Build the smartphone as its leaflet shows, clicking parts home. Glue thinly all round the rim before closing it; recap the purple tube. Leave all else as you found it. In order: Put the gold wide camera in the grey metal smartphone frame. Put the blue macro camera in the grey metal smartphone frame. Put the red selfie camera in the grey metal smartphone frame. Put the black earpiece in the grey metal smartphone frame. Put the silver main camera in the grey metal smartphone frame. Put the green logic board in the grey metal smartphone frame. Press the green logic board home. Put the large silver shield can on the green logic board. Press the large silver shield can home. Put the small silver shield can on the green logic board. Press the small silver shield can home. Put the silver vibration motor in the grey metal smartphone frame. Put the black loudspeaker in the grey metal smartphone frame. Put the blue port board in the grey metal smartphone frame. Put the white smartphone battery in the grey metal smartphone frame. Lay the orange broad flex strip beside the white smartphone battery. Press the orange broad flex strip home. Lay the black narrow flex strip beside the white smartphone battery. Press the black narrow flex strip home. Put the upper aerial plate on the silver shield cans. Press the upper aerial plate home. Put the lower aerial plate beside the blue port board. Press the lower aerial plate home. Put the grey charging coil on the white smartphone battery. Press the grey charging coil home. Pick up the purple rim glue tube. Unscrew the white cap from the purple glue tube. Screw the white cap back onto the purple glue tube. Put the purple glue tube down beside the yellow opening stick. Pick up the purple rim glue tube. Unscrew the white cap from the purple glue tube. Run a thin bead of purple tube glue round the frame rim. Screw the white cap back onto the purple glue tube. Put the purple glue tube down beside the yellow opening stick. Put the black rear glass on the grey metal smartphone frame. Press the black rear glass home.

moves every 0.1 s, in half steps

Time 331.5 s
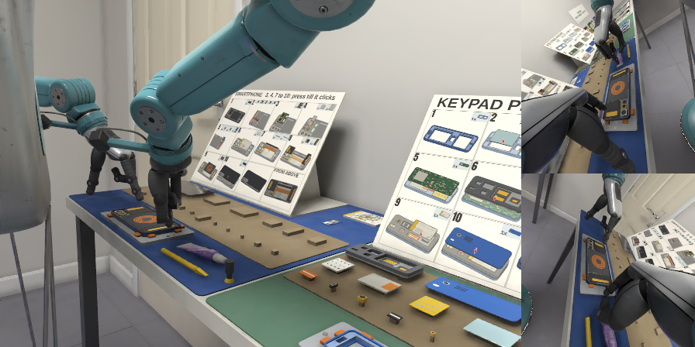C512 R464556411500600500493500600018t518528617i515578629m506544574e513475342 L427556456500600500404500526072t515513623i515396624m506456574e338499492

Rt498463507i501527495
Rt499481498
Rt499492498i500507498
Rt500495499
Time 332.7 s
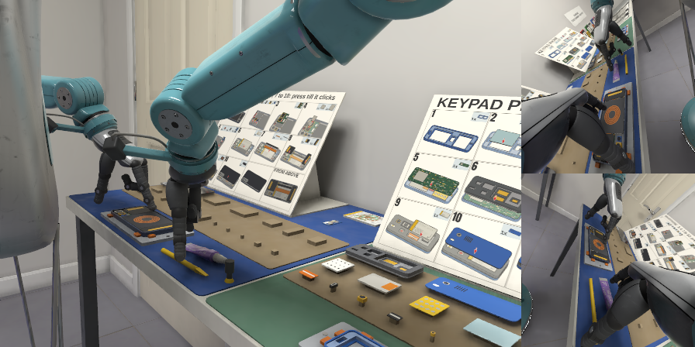C512 R476556392500600500493500600072t515487623i515605624m506544574e525474324 L439556438500600501403500526072t515513623i515396624m506456574e349499474

hold
hold
hold
hold
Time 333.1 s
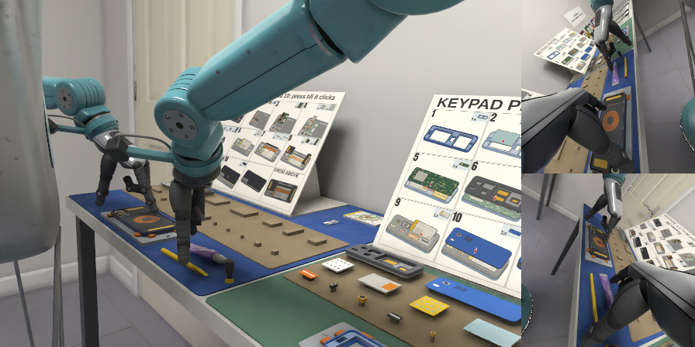C512 R476556391500600500493500600072t515487623i515605624m506544574e526474322 L439556436500600500403500526072t515513623i515396624m506456574e350499472

hold
hold
hold
R515490492500506500500t500504501i500496501 L509500493500492500500t500494501i500505501
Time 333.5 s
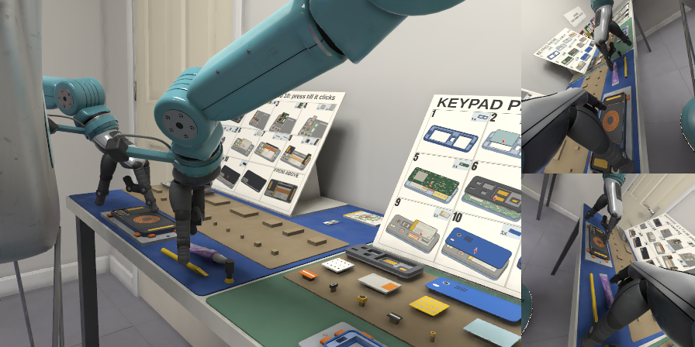C512 R476556391500600500493500600072t515487623i515605624m506544574e526474322 L439556436500600500403500526072t515513623i515396624m506456574e350499472

R532480481500512500500t500509502i500491502 L520500482500486500500t500489501i500510501
R551470471500518500500t500512501i500489501 L531498473500478500500t500487502i500512501
R563462463500524500500t500512500i500487496e495474416 L539498468500472500500t500488501i500508499
R572456458500528500500t500511496i500489493e490470403 L544498463500466498500i500509491
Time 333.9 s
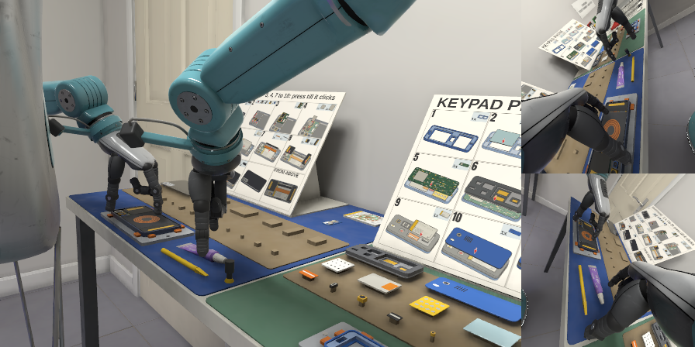C512 R486550386500600500506500600053t516500625i515592625m506544574e526470310 L445556431500600500401500512051t515499626i515409626m506456574e356508467

R578454454500528500500t500510490i500488486e482464407 L548498459502464498500t500498498i500510485
R578452456500528500500t500512483i501489486e475470410 L548498459502464500500t500496494i501511483
R576452456500530500500t500509486i501490490e469476413 L548498461500464500500t500491487i501509489
R572458458498528500500t500511491i501490496e468480425 L548498459500464500500t500489483i501510496
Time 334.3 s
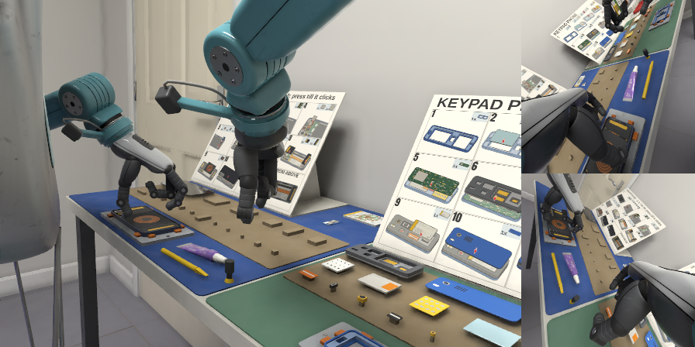C512 R502540376500600500526500596031t516514610i516576609m506544574e522463290 L455556423501600500401501485037t516491620i516423608m506456574e368522454

R563466463498524500500t501511497i501491499e472482443 L548498459502464500500t500490486i500503499
R540490478500514498500t501510499i501489500 L548498459502464498500t501490493i501505500
R519514490500506498500t501509499i501494499 L546500459500466498500t500498500i500502500
R506518497i501495500 L548498461500466500500t500501501i501504500m500500498
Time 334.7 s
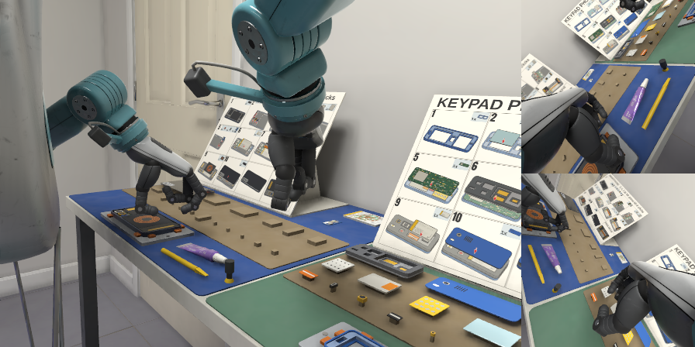C512 R511538371500600500537500593013t517526607i517565608m506544574e518462282 L465555415501600500408501460022t516480607i517430608m506456574e381530438

Rt500504500 L548498461500464500500t501498499i500501500m500500501
Rt499495500i500498500 L548498459502464500500t501496498m500500501
Rt500497500i500497499m500500498 L546500459502466500500t501495499m500500501e562498435
Rt501502500i500500499m500500501 L543504465500470498500t500499500i500501500e553494448
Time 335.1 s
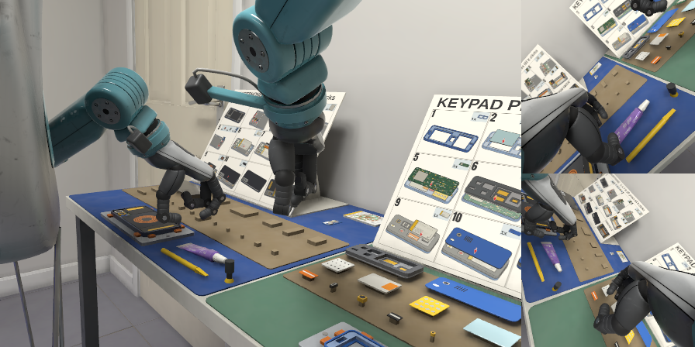C512 R511539371500600500537500593012t517526606i518563608m506544574e518462283 L475555406500600501421501438019t517478606i517431608m506456575e395532423

Rt501501499i500499499m501500500 L533512472500474498500m500500498e543492467
Rt500502499i500499499m500500498 L520524484m500500499e528492495
Rt500501500i500500501m500500501 L507528493500494500500t500498500i500499500m500500501e514494517
Rt500502500i500499500m499500500 L500522500m500500501e504496518
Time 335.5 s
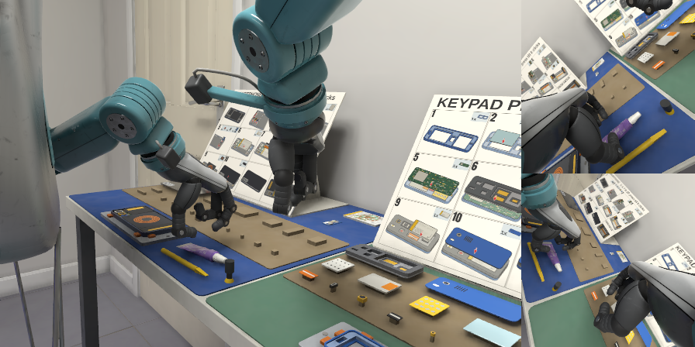C512 R511539371500600500537500593009t517529606i518562607m506543572e518462283 L480559402501600501429501429019t517477607i517432608m506456574e401530421

Rt500502500m500500498
Rt500501500i500501500m500500501
hold
hold
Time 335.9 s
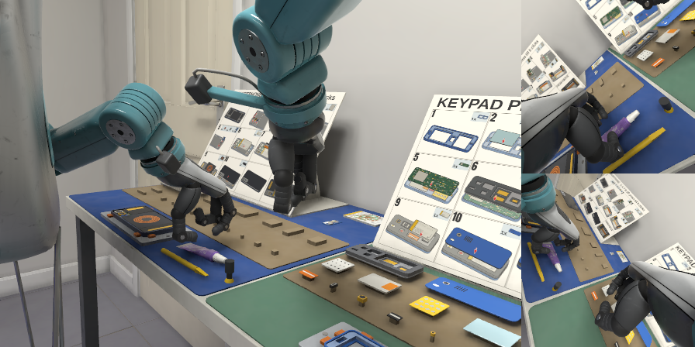C512 R511539371500600500537500593007t517531606i518563608m506543574e518462283 L480560403501600501430501429017t517476607i517430608m506456574e401530422

hold
hold
L497516506500502500500
L493532513500504500500
L493538511
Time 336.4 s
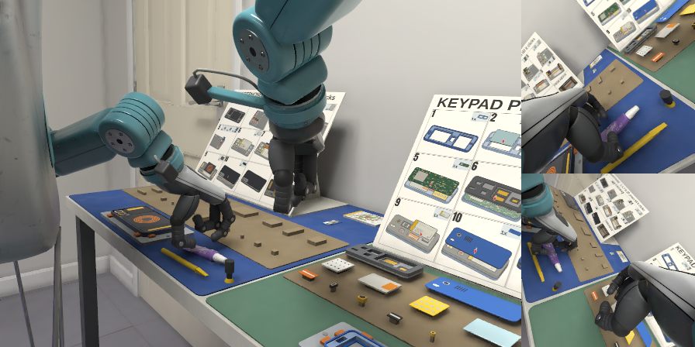C512 R511539371500600500537500593007t517531606i518563608m506543574e518462283 L479564404501600501428501430017t517476607i517430608m506456574e399530423

L497532506
L500518502
L500506500
hold
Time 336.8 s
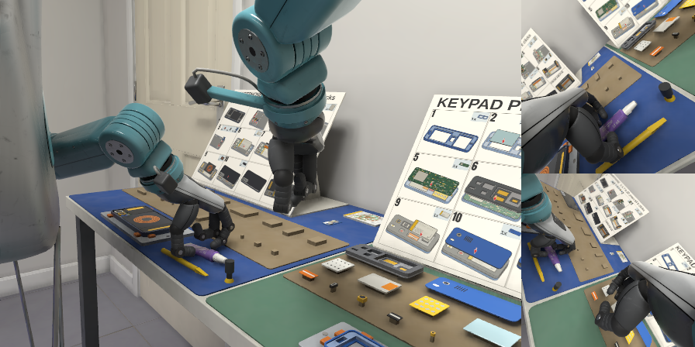C512 R511539371500600500537500593007t517531606i518563608m506543574e518462283 L479567404501600501428501430018t517476607i517430608m506456574e398531423

hold
hold
Lt501495500i500505500
hold
Li501505500
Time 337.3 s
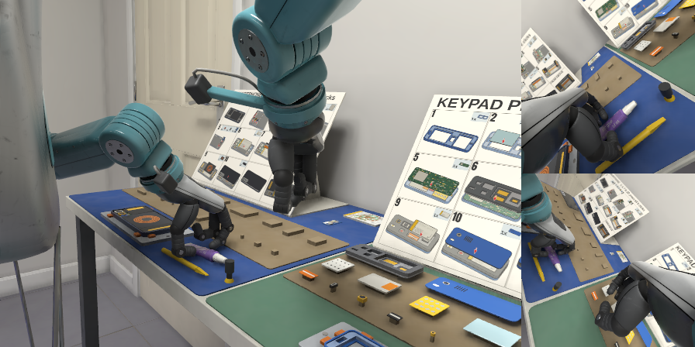C512 R511539371500600500537500593007t517531606i518563608m506543574e518462283 L479567404501600500428501430014t517473607i517434608m506456574e398531423

Li501505500
Li501505500
Lt500497500i500505500
Li500505500
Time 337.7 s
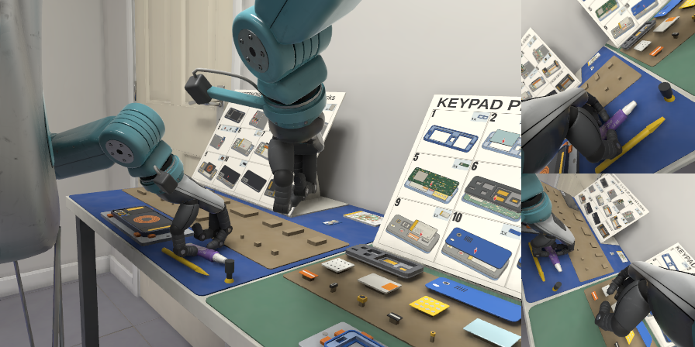C512 R511539371500600500537500593007t517531606i518563608m506543574e518462283 L479567404501600500428501430009t517472607i518438608m506456574e398531423

Lt500499499i500502499
Lt501497498i501504498m500500497
Lt501495497i501505496
Lm500500497
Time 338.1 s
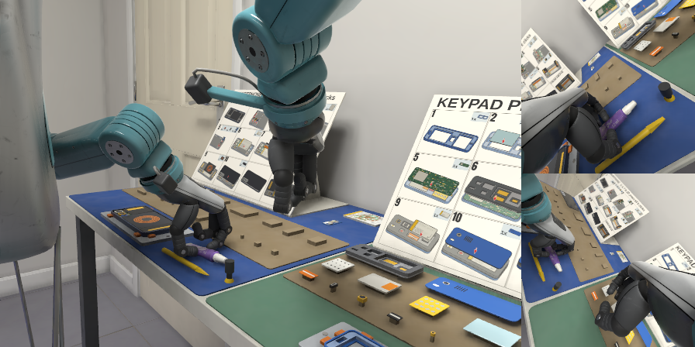C512 R511539371500600500537500593007t517531606i518563608m506543574e518462283 L479567404501600501428501430009t517471607i518438608m506456572e398531423

Li501506497m500500497
Lm500500497
hold
Lm500500497
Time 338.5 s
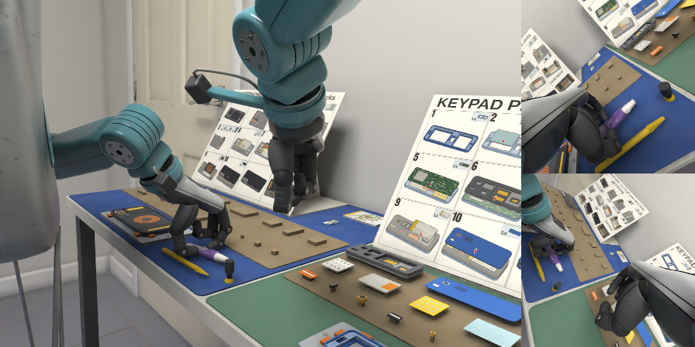C512 R511539371500600500537500593007t517531606i518563608m506543574e518462283 L479567404501600500428501430009t518470607i518437608m506456568e398531423

R500500502500502502500 L500500500t500495497i501508496m500500497
R497498508500508504500 L500480502t500490495i502513493m500500497
R494496517501516506500 L500460504500500498500t501487493i503516491m500500497
R489494527501524508500 L499452514491502491500t501486493m500499498
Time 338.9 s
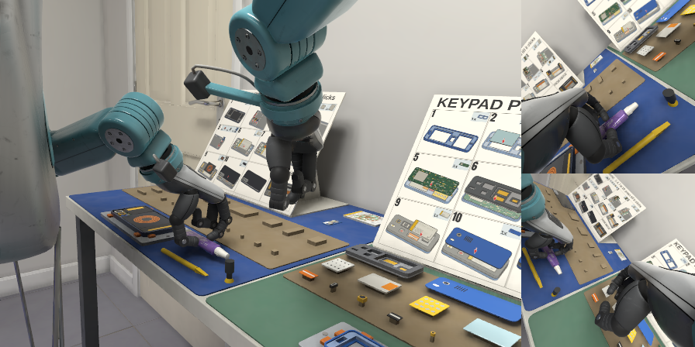C512 R510538373497600500545501590007t517531606i518563608m506543574e519462285 L479562405502600500428501430008t518470607i518438608m506456565e398531423

R485492534499530512500 L499460526482502484500t501484492i503517491m500499498
R484490538499534514500 L500468536474502479500e457502547
R484490540501536514500 L500472540471504475500i502516491e449500552
R484490540501536514500 L500476540471504475500e445498550
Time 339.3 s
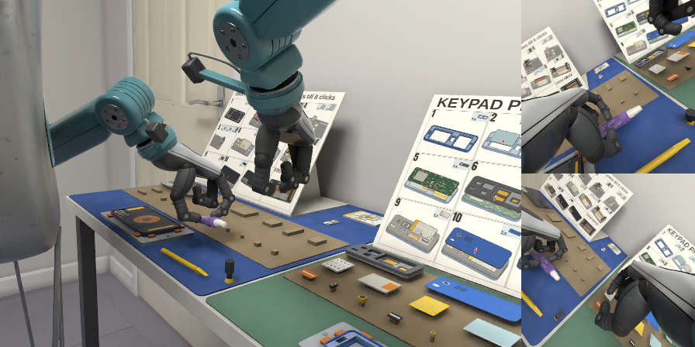C512 R507536381487599503565506576007t517531606i518563608m506543574e524464295 L480555412518597482427500432008t517470607i520439609m506455563e390531432

R484490540499536514500 L500476540469502475500
R484490540499534514500 L502476540469502475500
R484492540501534514500 L500478540469504473500
R484492538501536514500e510502557 L500478540471504473500
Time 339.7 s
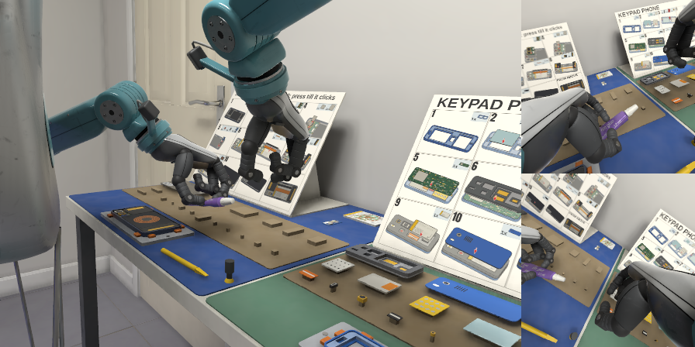C512 R503534390478597507581514557007t517531606i518563608m506543574e527465307 L480550419534586461425500434008t518470608i518439608m506455563e379530440

R484490538501536514500 L500476540471504475500
R484490540501536514500 L502478540469504475500
R482492538500536516500 L502480540469502475500
R482490538500536516500 L502480536471502475500
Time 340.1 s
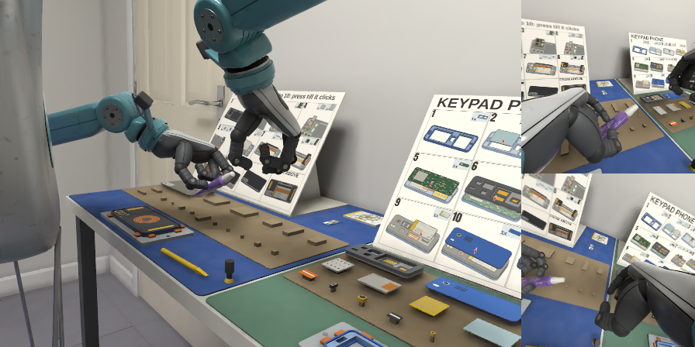C512 R499532398470594514591524534007t517531606i518563608m506543574e528466319 L481545427547568444423499436008t518470608i518439608m506455563e369526448

R482490538501536514500 L502482534476502478500
R484492538501536514500e495504553 L501486526480502482500
R484492538499536514500 L500490518487502487500
R482490538499536514500 L501496510493500493500
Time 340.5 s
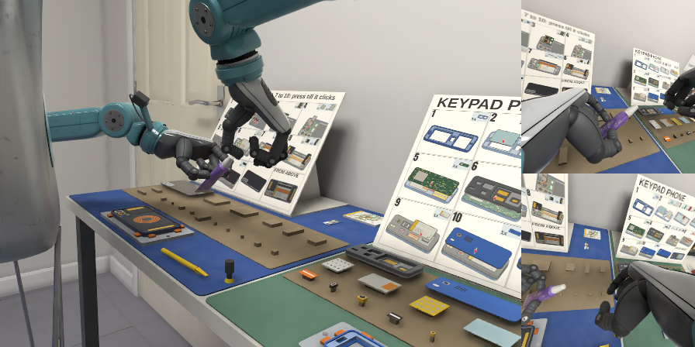C512 R495530406465591523594533510007t517531606i518563608m506543574e527467330 L482541431553555435422500437008t518470608i518439608m506455563e365522453

R482490538501534514500 L500498504498500498500
R482490538501534514500
R482492538501536514500 L500500498
R482492538501536514500
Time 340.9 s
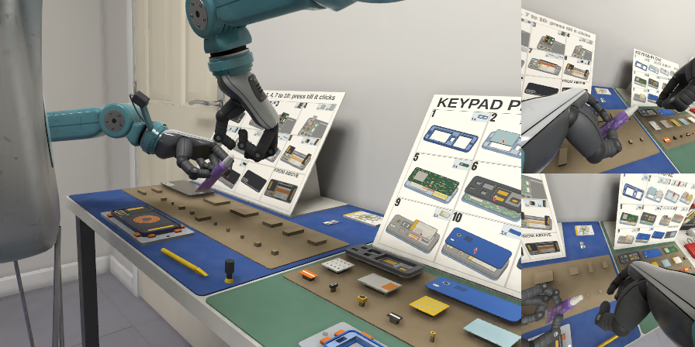C512 R491528415464587533589543486007t517531606i518563608m506543574e524470340 L482541431553554435422500437008t518470608i518439608m506455563e365522454

R482492538501536514500e486504544
R482492536499534514500
R483492532499530512500
R487494526501522510500
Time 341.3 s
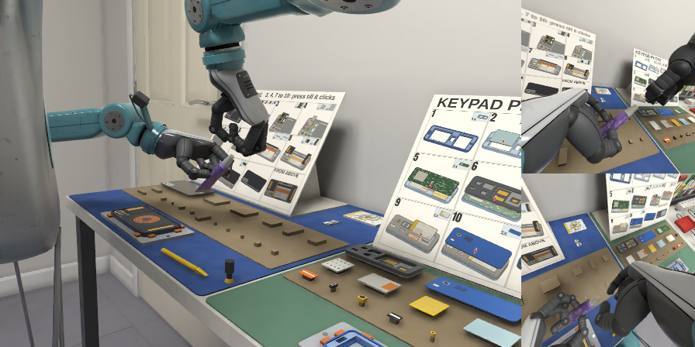C512 R487526422464584541579551466007t517531606i518563608m506543574e521471349 L482541431553554435422500437008t518470608i518439608m506455563e365522454

R492496517501516508500
R497498508
hold
hold
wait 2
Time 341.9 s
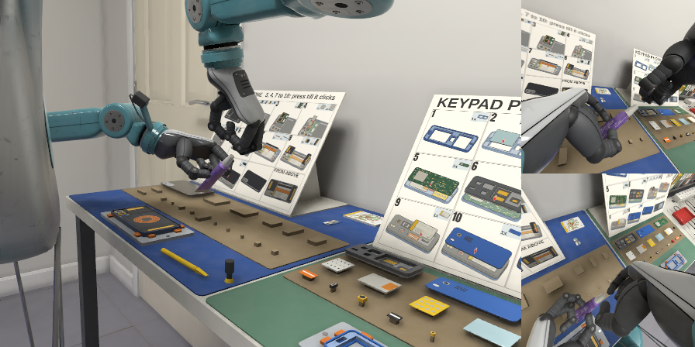C512 R487526424464583543576553462007t517531606i518563608m506543574e520472351 L482541431553554435422500437008t518470608i518439608m506455563e365522454

hold
hold
R504508500509498507500
R508518499516494514500
R510524497518490520500
